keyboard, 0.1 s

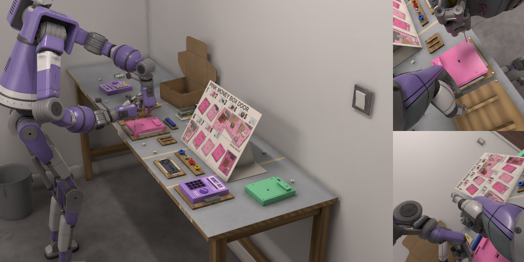R -264 966 2304, 42 -4 91, 90 -13 -42, 0, tips 67 94 80, 23 44 59, 6 42 50, -12 41 47. L -260 1054 2401, -30 82 49, -43 -57 70, 18, tips 15 -24 124, 15 -70 125, 7 -43 74, -10 -40 66. Base. Camera 1122, 0 44 90, 100 0 0

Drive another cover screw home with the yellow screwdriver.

R> d1 r1 s1
